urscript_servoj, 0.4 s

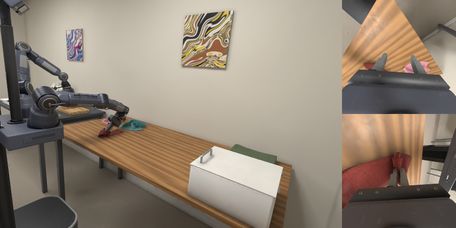R joints 5 95 36 26 -44 113 -68, 512 -112 40, -72 3 -69, -69 2 72, 7. L joints 48 21 44 116 -35 41 -29, 421 263 212, 18 -18 -97, 70 71 0, 66. Torso joints 593. Base. Camera -351 -1351 550, 79 57 -23, 60 -80 8
servoj([0.0883, 1.6639, 0.6255, 0.4524, -0.7727, 1.9645, -1.1829]) # right
rq_move(240) # right
servoj([0.8445, 0.3648, 0.7640, 2.0325, -0.6090, 0.7148, -0.5145]) # left
rq_move(102) # left
set_torso([0.593])
set_base([0.000, 0.000, 0.0000])

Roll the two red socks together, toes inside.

servoj([0.0851, 1.6674, 0.6248, 0.4427, -0.7732, 1.9694, -1.1862]) # right
rq_move(205) # right
servoj([0.8445, 0.3659, 0.7643, 2.0304, -0.6080, 0.7171, -0.5154]) # left
rq_move(51) # left
set_base([0.000, 0.000, 0.0003])
